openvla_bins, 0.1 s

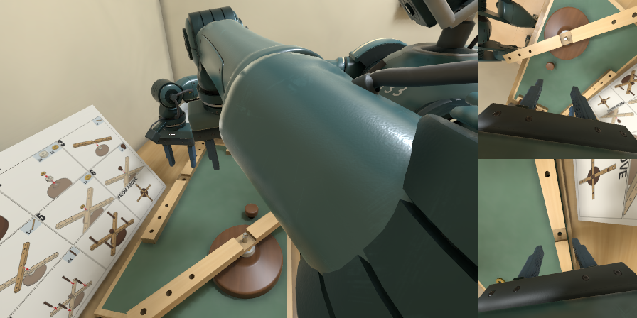R -168 9 671, 4 83 56, -99 -5 15, 56. L -11 0 421, 9 71 70, -98 17 -5, 55. Base. Camera 474, -2 -82 -57

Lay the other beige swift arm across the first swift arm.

128 129 128 128 130 128 131 127 120 128 129 116 119 136 128 128 128
